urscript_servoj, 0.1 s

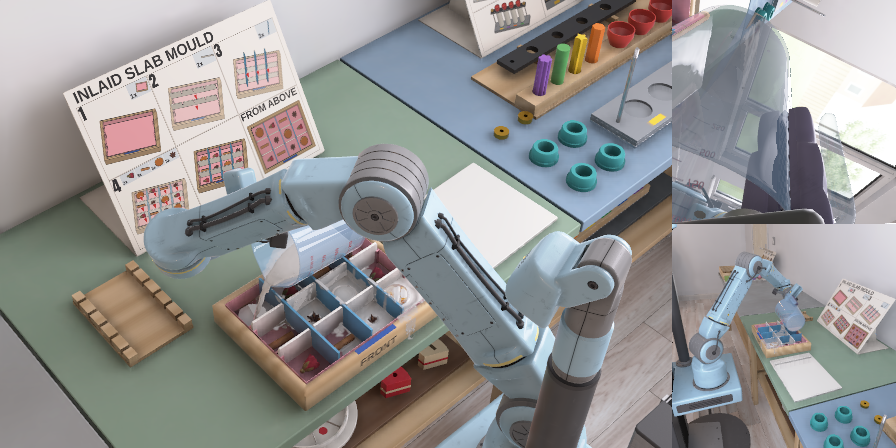R joints -25 34 12 92 -120 146 -45, 512 102 967, -3 -97 -24, 55 -22 80, 3. Torso joints 340. Base. Camera -342 743 2014, 53 -46 -71, -65 -76 0
servoj([-0.4281, 0.5873, 0.2013, 1.6073, -2.0875, 2.5544, -0.7893])
rq_move(244)
set_torso([0.340])
set_base([0.000, 0.000, 0.0000])

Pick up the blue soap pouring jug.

servoj([-0.4536, 0.5888, 0.1712, 1.5921, -2.1007, 2.5686, -0.8182])
rq_move(255)
set_base([0.000, 0.000, -0.0001])
